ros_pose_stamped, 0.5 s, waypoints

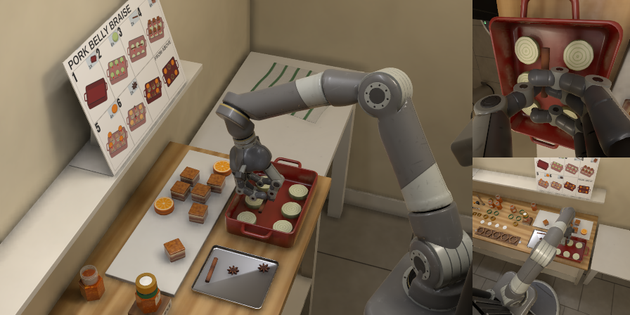R 585 -27 90, -25 -8 -97, 92 30 -26, 4, tips 0 -26 176, 30 -18 147, 0 1 171, -30 -18 147. Base. Camera -219 1076 1376, 48 -59 -65, -78 -62 -1
pose: {position: {x: 0.5852, y: -0.0272, z: 0.0902}, orientation: {x: -0.580, y: -0.804, z: 0.107, w: 0.076}}
gripper: {position: 0.0038}
thumb: {thumb_x: 0.0000, thumb_y: -0.0262, thumb_z: 0.1757}
index: {index_x: 0.0303, index_y: -0.0184, index_z: 0.1473}
middle: {middle_x: 0.0000, middle_y: 0.0009, middle_z: 0.1709}
ring: {ring_x: -0.0303, ring_y: -0.0184, ring_z: 0.1473}
base: {forward: 0.0000, left: 0.0000, turn_left: 0.000}

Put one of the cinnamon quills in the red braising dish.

pose: {position: {x: 0.5824, y: -0.0277, z: 0.0544}, orientation: {x: -0.584, y: -0.801, z: 0.102, w: 0.076}}
gripper: {position: 0.0000}
thumb: {thumb_x: 0.0000, thumb_y: -0.0195, thumb_z: 0.1735}
index: {index_x: 0.0303, index_y: -0.0190, index_z: 0.1468}
middle: {middle_x: 0.0000, middle_y: -0.0067, middle_z: 0.1665}
ring: {ring_x: -0.0303, ring_y: -0.0190, ring_z: 0.1468}
base: {forward: 0.0001, left: 0.0000, turn_left: 0.000}
